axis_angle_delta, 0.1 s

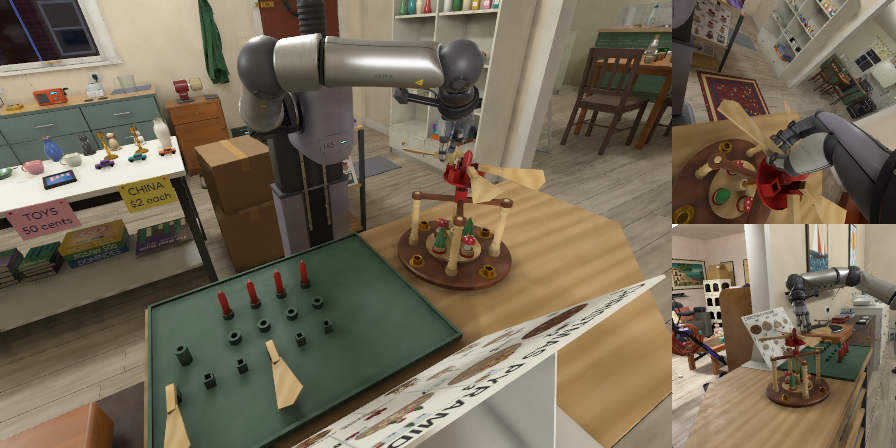R 415 105 242, -9 -3 -100, -50 87 2, 8, tips 14 28 105, 20 49 106, 6 48 105, -9 35 50. Base. Camera 869 -360 485, -76 35 -54, 46 89 -7

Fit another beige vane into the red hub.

position: 0.0 -0.1 -1.1; rotation: -0.21 -0.70 0.68 1.5; gripper: 0.0; thumb: 0.1 0.6 -0.2; index: 0.0 -0.3 -0.1; middle: -0.1 -0.3 -0.1; ring: 0.0 0.0 0.0
base: 0.0 0.0 0.0
